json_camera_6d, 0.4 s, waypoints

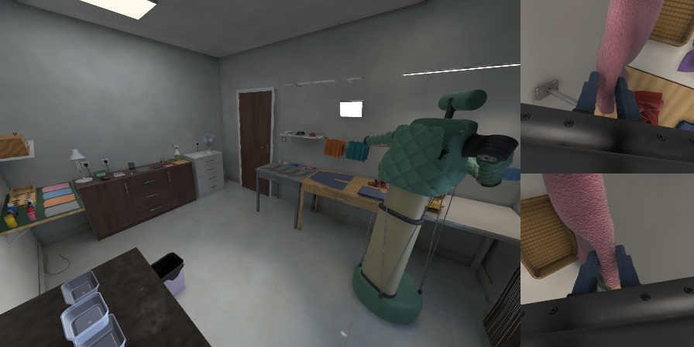R 1894 -164 1843, 36 57 74, 51 -78 36, 25. L 1773 -201 1938, 28 76 59, -59 62 -52, 24. Base. Camera 887, 0 -94 -34
{"right": {"position": [1.894, -0.164, 1.843], "rotation": [-0.781, -0.245, 0.574, 0.509, -0.782, 0.359], "gripper": 0.025}, "left": {"position": [1.773, -0.201, 1.938], "rotation": [0.759, 0.198, -0.620, -0.586, 0.623, -0.518], "gripper": 0.024}, "base": [0.000, 0.000, 0.000]}

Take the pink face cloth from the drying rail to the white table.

{"right": {"position": [1.893, -0.165, 1.841], "rotation": [-0.781, -0.241, 0.575, 0.505, -0.786, 0.357], "gripper": 0.019}, "left": {"position": [1.772, -0.203, 1.936], "rotation": [0.759, 0.196, -0.621, -0.585, 0.622, -0.520], "gripper": 0.019}, "base": [0.000, 0.000, 0.000]}
